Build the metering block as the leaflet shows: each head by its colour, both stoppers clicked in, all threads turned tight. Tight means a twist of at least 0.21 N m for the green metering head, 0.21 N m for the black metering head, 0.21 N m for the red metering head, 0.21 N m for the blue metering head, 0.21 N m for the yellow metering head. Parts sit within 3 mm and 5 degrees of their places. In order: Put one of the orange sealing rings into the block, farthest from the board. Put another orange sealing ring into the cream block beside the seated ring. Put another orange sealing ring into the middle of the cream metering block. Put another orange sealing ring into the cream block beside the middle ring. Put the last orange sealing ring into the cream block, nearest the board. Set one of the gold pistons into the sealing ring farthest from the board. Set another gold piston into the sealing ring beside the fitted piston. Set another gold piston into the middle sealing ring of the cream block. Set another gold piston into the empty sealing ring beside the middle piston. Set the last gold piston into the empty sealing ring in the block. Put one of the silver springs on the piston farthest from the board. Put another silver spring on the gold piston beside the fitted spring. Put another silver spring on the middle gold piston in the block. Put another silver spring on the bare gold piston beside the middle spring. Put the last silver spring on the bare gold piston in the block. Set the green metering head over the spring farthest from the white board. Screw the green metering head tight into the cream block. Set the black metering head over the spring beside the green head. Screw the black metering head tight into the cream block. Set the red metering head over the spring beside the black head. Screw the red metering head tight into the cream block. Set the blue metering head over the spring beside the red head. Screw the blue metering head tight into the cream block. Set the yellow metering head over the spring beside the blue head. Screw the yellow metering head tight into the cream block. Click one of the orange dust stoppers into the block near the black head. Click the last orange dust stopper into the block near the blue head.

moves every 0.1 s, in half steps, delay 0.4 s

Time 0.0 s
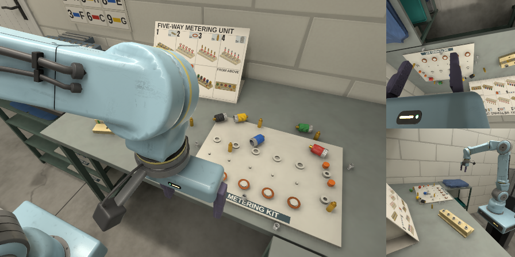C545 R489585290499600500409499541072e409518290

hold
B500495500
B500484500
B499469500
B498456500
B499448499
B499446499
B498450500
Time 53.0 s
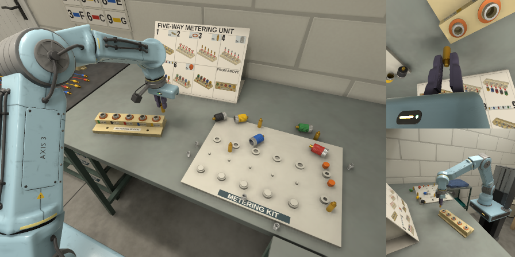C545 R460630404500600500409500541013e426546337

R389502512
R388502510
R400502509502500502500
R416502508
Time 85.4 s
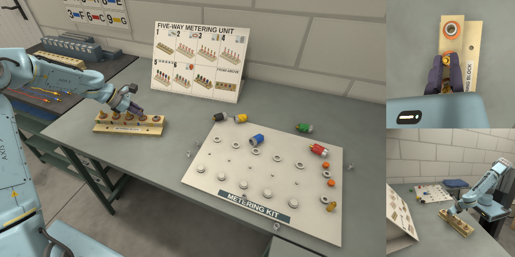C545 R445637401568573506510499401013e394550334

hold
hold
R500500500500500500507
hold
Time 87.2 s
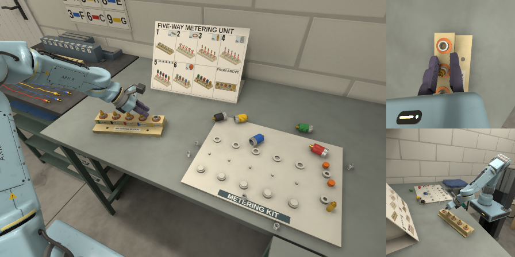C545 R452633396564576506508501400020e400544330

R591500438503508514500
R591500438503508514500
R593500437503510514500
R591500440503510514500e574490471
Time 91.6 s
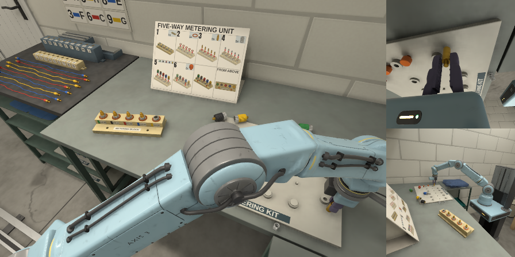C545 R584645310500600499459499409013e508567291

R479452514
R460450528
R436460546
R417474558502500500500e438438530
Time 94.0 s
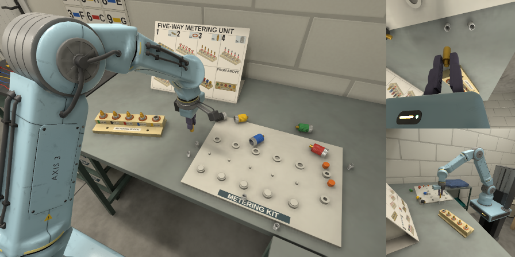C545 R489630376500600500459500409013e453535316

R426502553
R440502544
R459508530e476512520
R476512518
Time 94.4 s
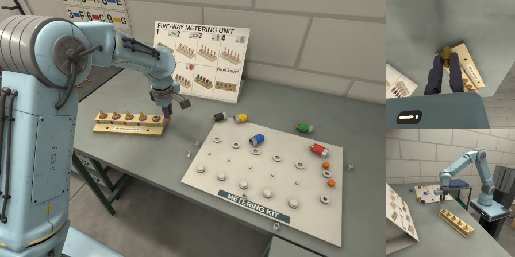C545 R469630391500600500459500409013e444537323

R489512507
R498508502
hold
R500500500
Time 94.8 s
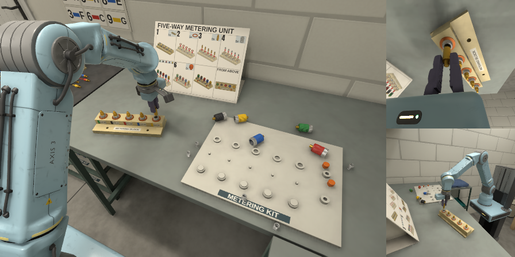C545 R457631399500600500459500409013e438540329

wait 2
R502504500498500500500
R504508500
R502514500498500500500
R500516500
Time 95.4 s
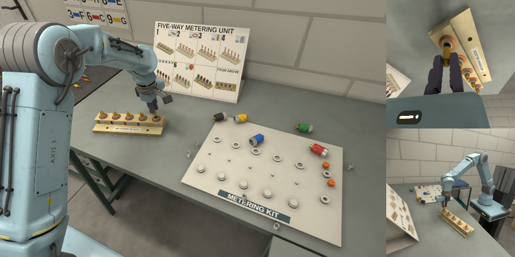C545 R456633399500600500459500409013e437541330

R500516500
R500516500
R500518500
R500518500
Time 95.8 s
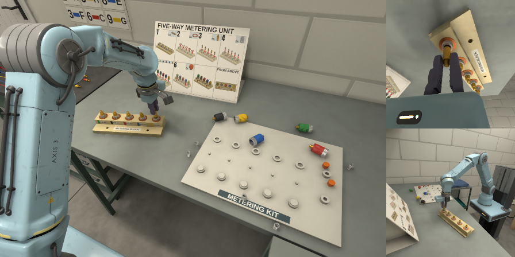C545 R457635399500600498459499409013e438542331

R500512500
R500506500
hold
hold
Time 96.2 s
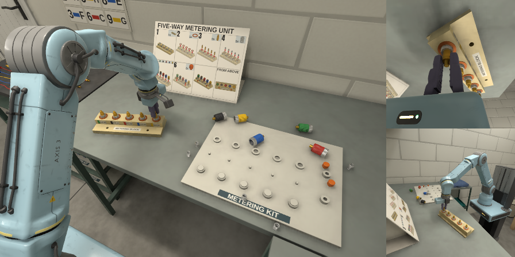C545 R456638399500600498459498409013e438544333

hold
R502500500500500500507
hold
R500500500
hold
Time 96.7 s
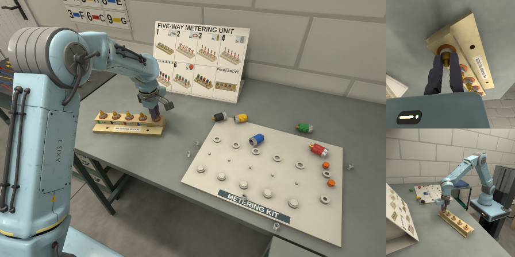C545 R456640399500600498459498409013e438544334

R500498500
R500494498
R500488496
R503478494
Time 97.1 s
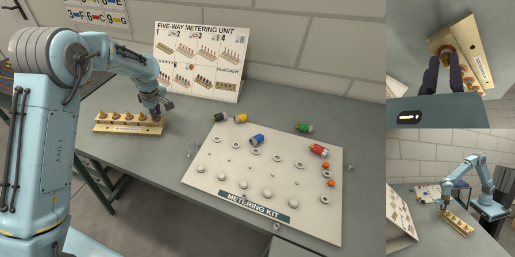C545 R457640399500600498459498409020e438544334

R514476481
R531486461
R545494444
R556498431502500500500
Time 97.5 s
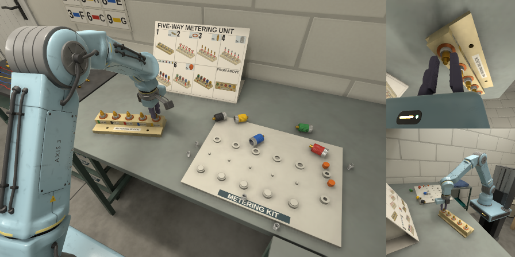C545 R456638399500600498459498409020e438544333

R561498422
R563500420502500500500
R563504420
R563506420
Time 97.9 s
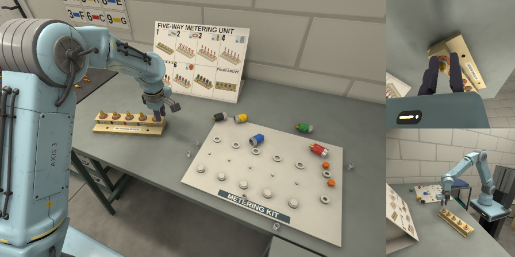C545 R464635389500600499459499409020e441539327

R556514431
R547524442e519498486
R531532461e516506499
R514536483
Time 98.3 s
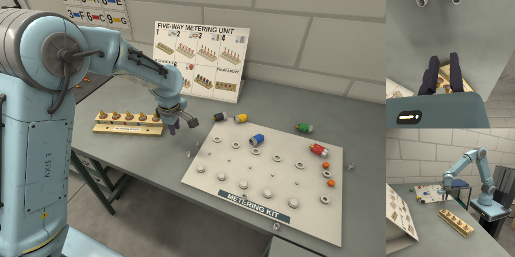C545 R478636372500600500459500409020e447533316

R505530493
R502518500
R500506500
hold
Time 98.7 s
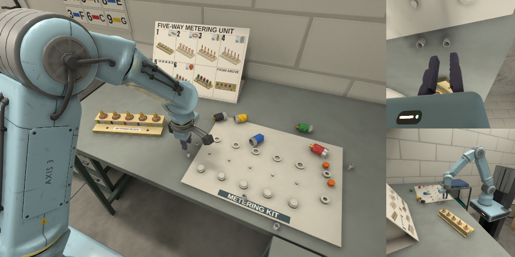C545 R487641361500600500459500409020e452533312

hold
R500514500
R500526500500502500500
R500530500
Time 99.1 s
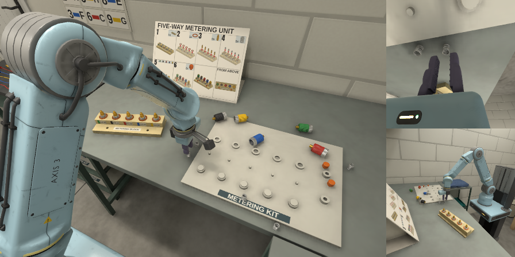C545 R488645360500600500459500409020e454534314

R500528500
R500520502
R502512502
hold
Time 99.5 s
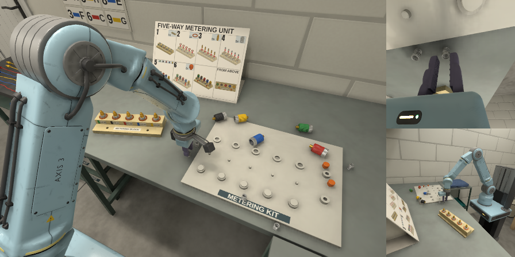C545 R488648360500600500458500409020e455536316

hold
hold
R500500500500500500490
hold
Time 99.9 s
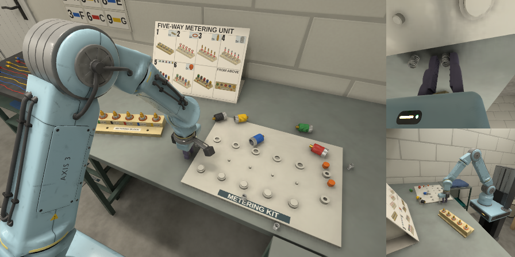C545 R488652361500600500458500409020e457538318

hold
hold
R500496500
R500480500
R498462500
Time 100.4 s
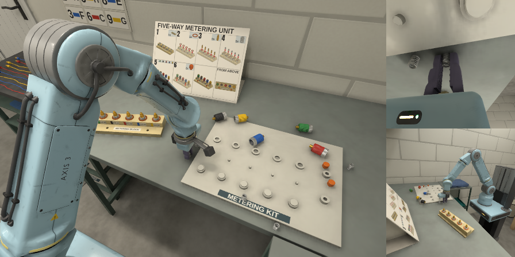C545 R488652361500600500458500409012e457538318

R492442503
R483432510
R456432524
R429440539500498500500
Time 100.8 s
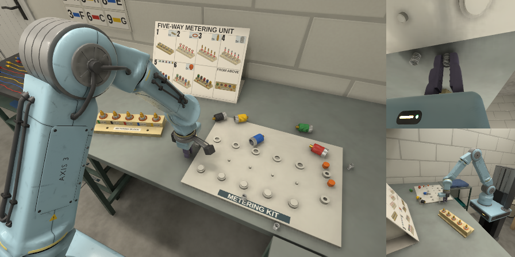C545 R488649361500600500458500409012e456537317

R410460548
R404476553
R401486555e452502520
R399492555e452504524
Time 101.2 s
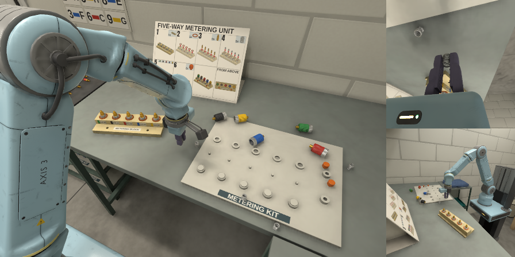C545 R481635365500600500458500409012e450531311

R399496555e456508526
R402498553
R399498555
R399500555
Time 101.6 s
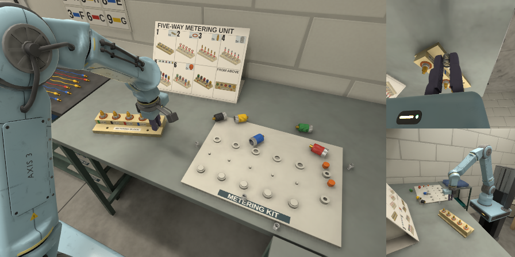C545 R459630376500600500459500409012e439529313

R401502555
R399502555
R400504553500500502500
R408504548
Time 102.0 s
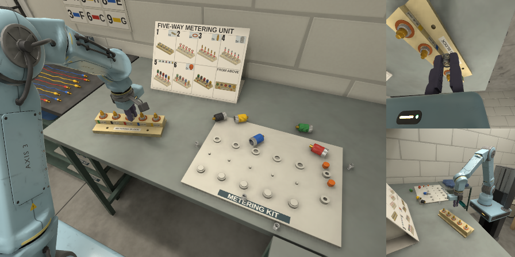C545 R437629388501600500459500409012e430532319

R421504541
R435504534
R456508524
R475512514
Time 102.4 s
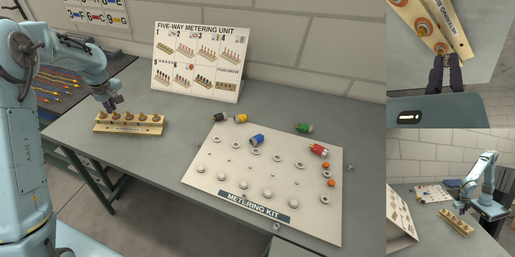C545 R415630399500600500459500409012e421538327

R491512507
R498508502e490502503
Re492500499
hold
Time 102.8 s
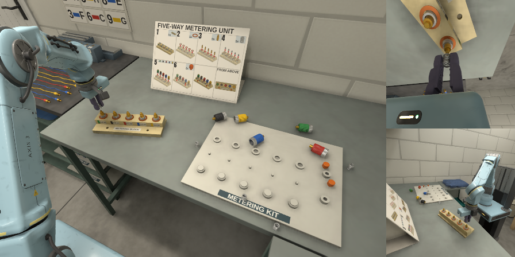C545 R402632406500600500459500409012e414543333

hold
R500500500
hold
R502506500
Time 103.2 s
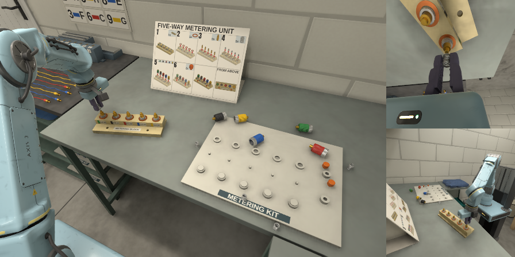C545 R402633406500600500459500409012e412544334

R502510500
R502514502498500500500
R500514500
R500512500
R500508500
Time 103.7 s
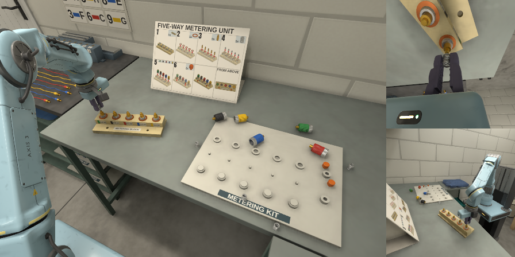C545 R402633406500600500459500409012e412544334

hold
R500504500
hold
hold
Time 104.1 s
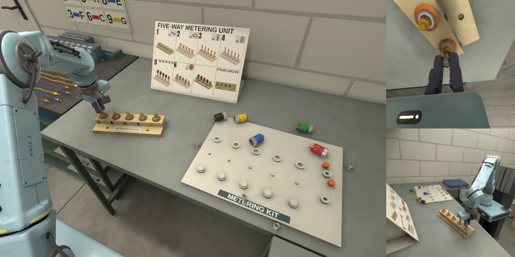C545 R402636406500600499459499409012e412546335

hold
R500500500500500500507
hold
hold
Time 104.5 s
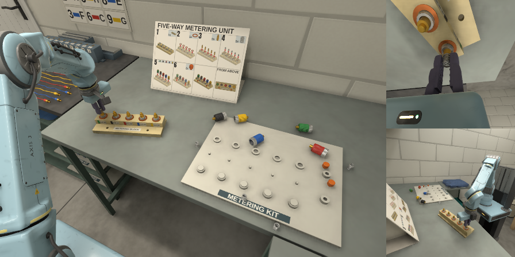C545 R402637406500600499459499409012e412546336

hold
R500498500
R500494498
R502484498
R504472498
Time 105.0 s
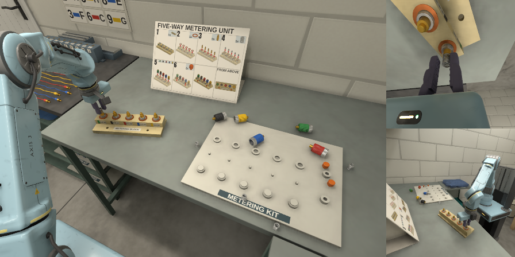C545 R402637406500600499459499409019e412546336

R519468492
R547476482
R572484471502500500500
R589490466
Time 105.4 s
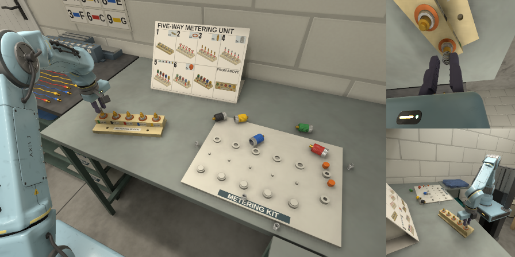C545 R402635406500600499459499409019e412545335

R597492463
R603496461
R605496458
R605498460
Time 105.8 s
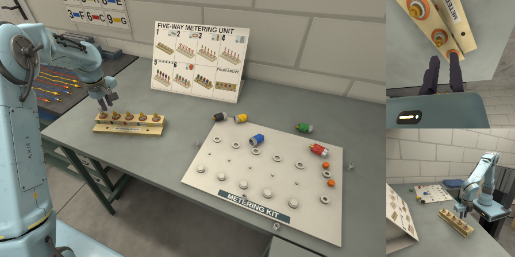C545 R414630402500600500459500409019e417540330

R605500460
R603500461
R605500458
R605502460e537496485
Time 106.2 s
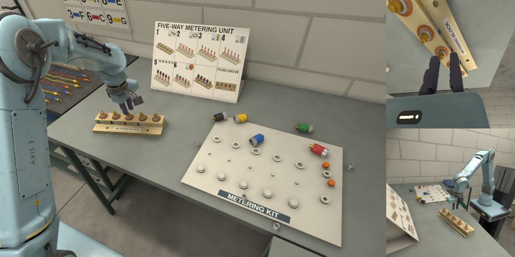C545 R437629393500600500459500409019e428535324

R605506460
R603510461500500498500
R603514461
R599520463
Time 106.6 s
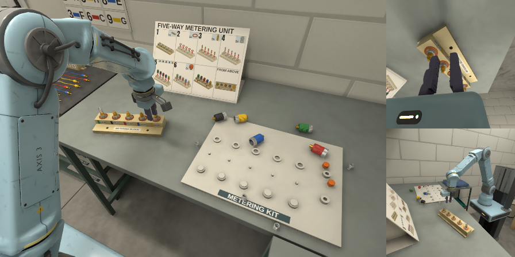C545 R460629384499600500459500409019e438533319

R585532468
R562546476
R537552485
R515548493
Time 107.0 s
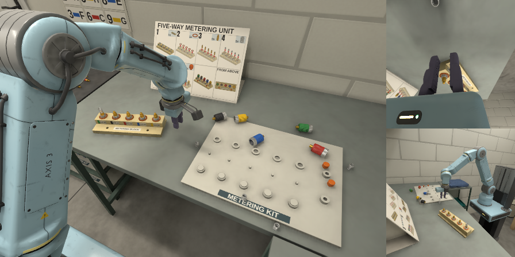C545 R483631376500600500459500409019e448534317

R504534500
R500520502
R500506500
hold
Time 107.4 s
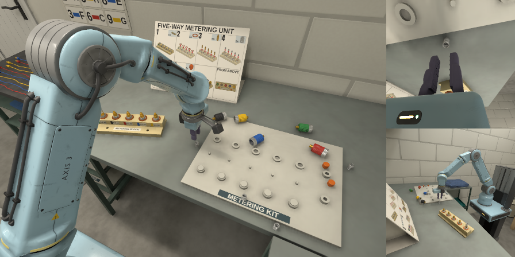C545 R495641371500600500459500409019e457538318

R500500500
hold
hold
R500512500
R500526500498500500500
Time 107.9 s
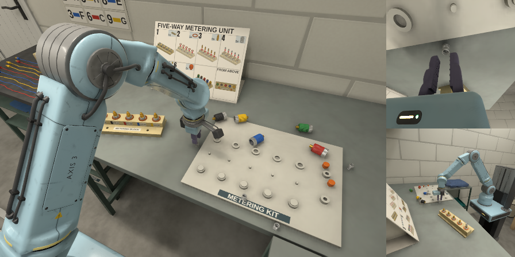C545 R495645371500600500459500409019e459540320

R500532500
R500528500
R500518500
R502510502
R502504504
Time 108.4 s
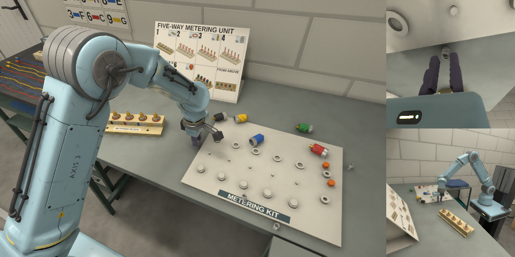C545 R495649371500600499459499409019e460541322

hold
R498500500
hold
R500500500500500500491
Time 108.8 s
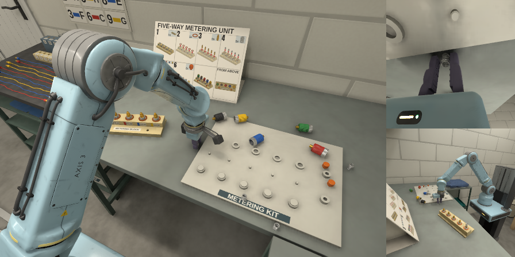C545 R495652372500600499459499409019e461544324

hold
hold
hold
R500496500
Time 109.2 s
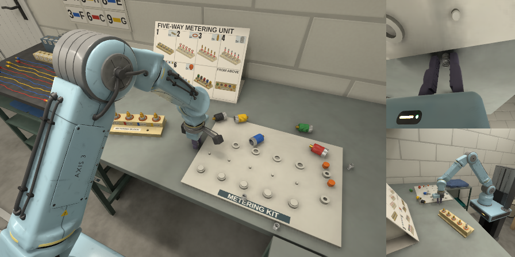C545 R495652372500600500459500409019e461544324

R500480500500500500497
R498460500
R492440503
R481430508
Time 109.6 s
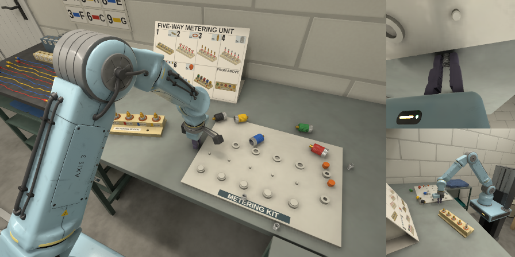C545 R495652372500600499459499409013e461544324

R454432520e452470484
R426442531
R405458541
R399476543
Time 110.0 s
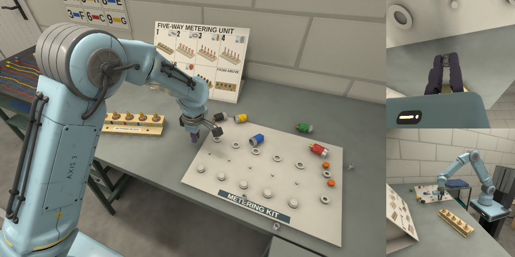C545 R494642372500600500459500409012e459540320

R394488546
R392492546
R393496544
R394500546
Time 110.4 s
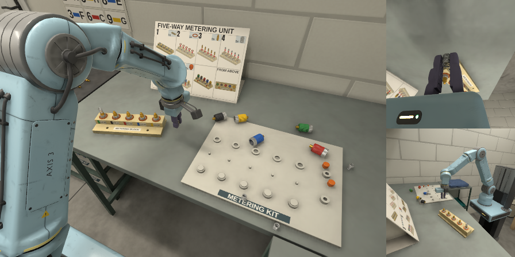C545 R477631379500600500459500409012e448534318

R394502546502500502500
R396502546
R395502544e448518527
R401504541
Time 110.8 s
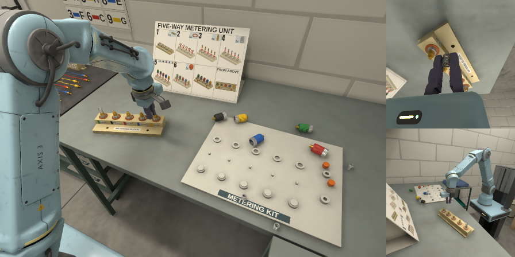C545 R453629389500600499459499409012e437534321

R415504536
R432504528
R452508520
R473514512
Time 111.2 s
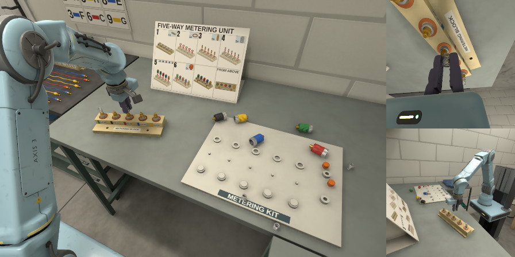C545 R430630399500600500459500409012e427537326

R488512505
R496508502
hold
R502502500
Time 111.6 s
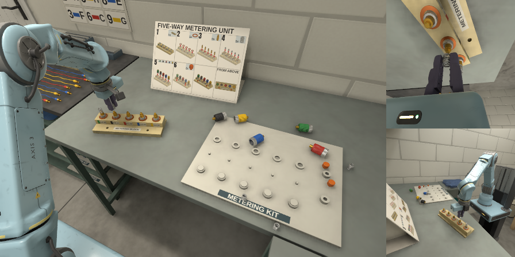C545 R416631404500600500459500409012e420541331

hold
hold
R502504500
R502510500498500500500
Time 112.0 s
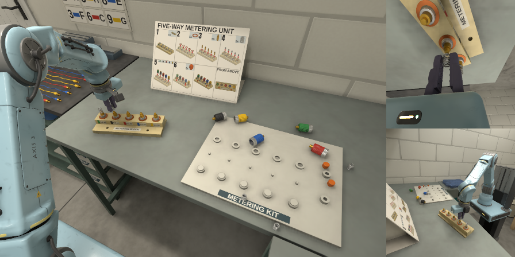C545 R415633405500600500459500409012e419542332

R502514500
R500514500
R500510500
R500508500
R500506500
